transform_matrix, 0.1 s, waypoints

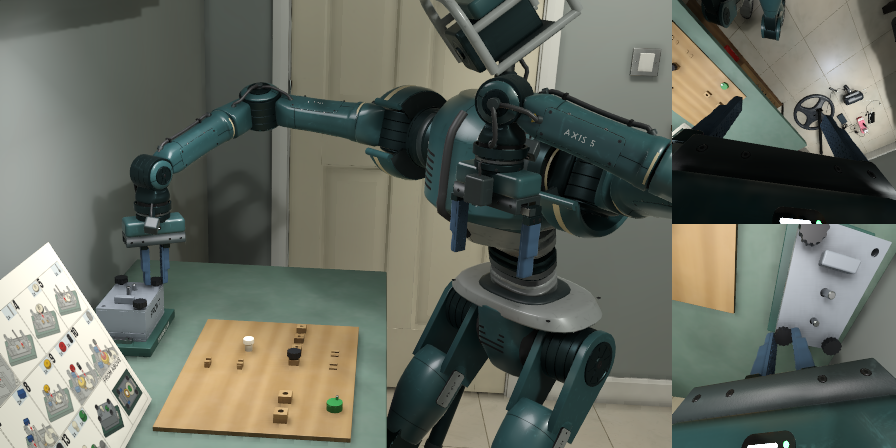R 493 -427 99, -1 -1 -100, 98 -22 0, 22. L 307 248 314, 0 0 -100, 0 100 0, 110. Base. Camera 1094 943 671, -58 -76 -30, -80 59 3
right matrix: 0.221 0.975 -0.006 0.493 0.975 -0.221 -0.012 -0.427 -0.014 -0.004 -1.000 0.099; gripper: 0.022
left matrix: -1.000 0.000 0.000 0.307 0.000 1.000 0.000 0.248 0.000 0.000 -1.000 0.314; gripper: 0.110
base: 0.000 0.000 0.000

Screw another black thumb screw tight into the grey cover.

right matrix: 0.233 0.972 -0.005 0.493 0.972 -0.233 -0.011 -0.426 -0.012 -0.003 -1.000 0.100; gripper: 0.000
left matrix: -1.000 0.000 0.000 0.308 0.000 1.000 0.000 0.248 0.000 0.000 -1.000 0.314
